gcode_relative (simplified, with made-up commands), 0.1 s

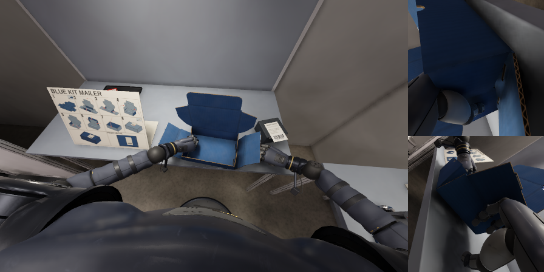R 413 -195 49, 41 48 -77, 4 84 54, 57, tips 15 16 124, 21 79 125, 5 99 125, -13 79 122, -27 80 109. L 464 131 41, 87 -3 -49, 3 100 0, 0, tips 14 -39 124, 22 -52 125, 7 -50 124, -10 -43 56, -22 -42 51. Base. Camera 115 10 670, 51 8 -86, 16 -99 0

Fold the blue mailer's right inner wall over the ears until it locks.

T1 G91 G1 X-0.6 Y-12.4 Z1.6 A0.0 B-0.1 C-0.3 S51.5
T1 M100 (middle) 0.4 -7.2 0.0
T2 G91 G1 X0.0 Y1.9 Z0.2 A0.0 B-0.2 C-0.3 S0.0
